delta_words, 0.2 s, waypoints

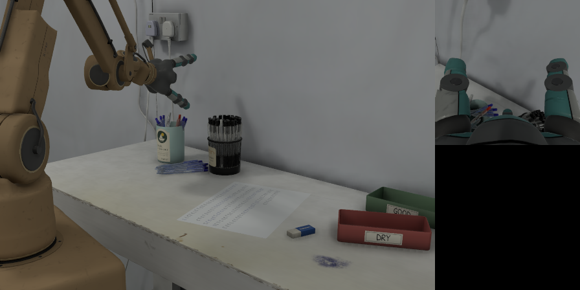R -117 205 1546, 58 24 78, 80 0 -59, 133, tips 0 -79 120, 68 39 121, -68 40 120. Camera 447, 0 25 97, 100 0 0

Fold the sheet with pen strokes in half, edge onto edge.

R right 1 up 1 near 2 tipaway 0t500501499i500500499m500500499
